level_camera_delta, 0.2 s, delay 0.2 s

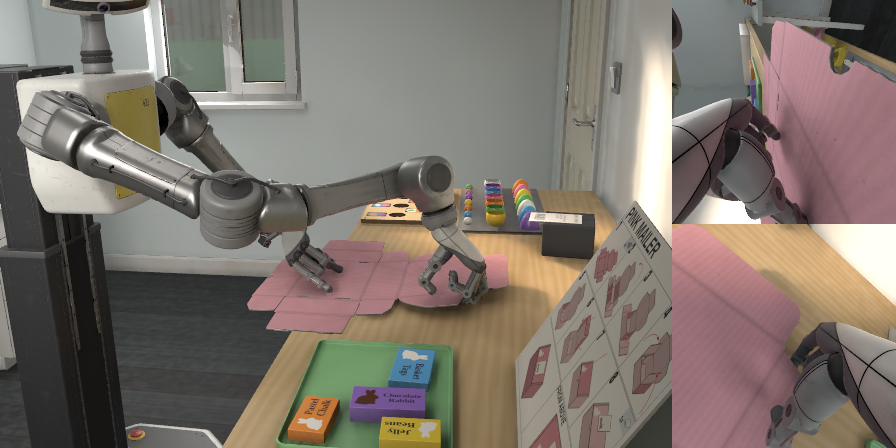R 191 484 1171, -31 95 6, 93 32 -18, 28, tips 15 20 122, 16 82 123, 7 47 81, -11 43 71. L -25 497 1324, 77 62 -15, 17 3 99, 67, tips 9 6 133, 14 -107 135, 7 -47 80, -11 -44 71. Base. Camera 1347, -1 28 96, 100 3 0

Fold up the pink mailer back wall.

R498496500501501499500t500500500i500499501m500500500r501500500 L500513501499499503497t501496501i507499501m500500500r500500500 B500500500
